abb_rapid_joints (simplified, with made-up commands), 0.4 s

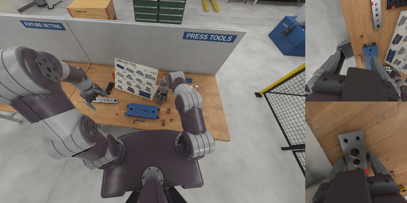R joints -5 68 23 58 -1 32 36, 538 -147 15, 0 -1 -100, -50 -86 1, 78. L joints 20 9 10 120 0 40 35, 358 296 313, 1 0 -100, 82 -58 0, 94. Torso joints 853. Base. Camera 10 -5 863, 50 -4 -86, -9 -100 0
T_ROB_R: MoveAbsJ [-5.2,67.9,22.5,57.8,-0.9,31.7,36.1], v10, fine, tool0;
T_ROB_R: g_MoveTo 77.7;
T_ROB_L: MoveAbsJ [19.9,9.4,10.1,120.4,-0.1,39.6,35.1], v10, fine, tool0;
T_ROB_L: g_MoveTo 94.0;
Set_torso [853.5];
Set_base [0.0,0.0,0.0];

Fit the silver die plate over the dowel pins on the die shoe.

T_ROB_R: MoveAbsJ [-5.2,67.9,22.4,57.7,-0.8,31.9,36.1], v10, fine, tool0;
T_ROB_R: g_MoveTo 45.8;
Set_base [0.0,-0.1,0.0];
